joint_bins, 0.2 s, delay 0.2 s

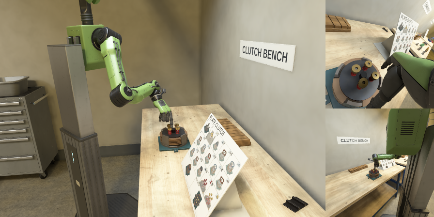R joints -28 36 123 -107 115, 239 -394 136, 1 3 -100, -19 -98 -3, 70, tips 15 -12 123, 15 102 125, 6 43 74, -10 40 66. Torso joints 931. Base. Camera -659 -1279 646, 67 67 -32, 70 -71 -5

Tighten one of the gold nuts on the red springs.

127 129 127 129 129 190 128 128 128 128 128 128 128 128 128 128 128 128 128 128 128 128
